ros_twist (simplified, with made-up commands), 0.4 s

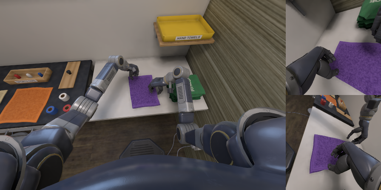R 465 -132 896, -6 2 -100, 43 90 -1, 30, tips 15 24 124, 21 69 126, 4 69 125, -13 70 122, -28 72 109. L 621 3 892, -11 -3 -99, -76 65 7, 30, tips 15 -24 124, 21 -70 125, 4 -69 125, -13 -70 121, -28 -72 110. Base. Head -6 60. Camera 101 -8 1511, 49 -5 -87, -11 -99 0

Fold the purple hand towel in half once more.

right_twist: {linear: {x: 0.121, y: -0.003, z: -0.009}, angular: {x: 0.03, y: 0.06, z: -0.42}}
right_gripper: {position: 0.031}
right_thumb: {thumb_x: 0.000, thumb_y: 0.000, thumb_z: 0.000}
right_index: {index_x: 0.000, index_y: 0.000, index_z: 0.000}
right_middle: {middle_x: 0.000, middle_y: 0.000, middle_z: 0.000}
right_ring: {ring_x: 0.000, ring_y: 0.000, ring_z: 0.000}
right_little: {little_x: 0.000, little_y: 0.000, little_z: 0.000}
left_twist: {linear: {x: 0.062, y: 0.038, z: -0.019}, angular: {x: -0.02, y: 0.01, z: 0.55}}
left_gripper: {position: 0.030}
left_thumb: {thumb_x: 0.000, thumb_y: 0.000, thumb_z: 0.000}
left_index: {index_x: 0.000, index_y: 0.000, index_z: 0.000}
left_middle: {middle_x: 0.000, middle_y: 0.000, middle_z: 0.000}
left_ring: {ring_x: 0.000, ring_y: 0.000, ring_z: 0.000}
left_little: {little_x: 0.000, little_y: 0.000, little_z: 0.000}
cmd_vel: {linear: {x: 0.000, y: 0.000}, angular: {z: 0.000}}
head: {pan: 0.00, tilt: 0.00}
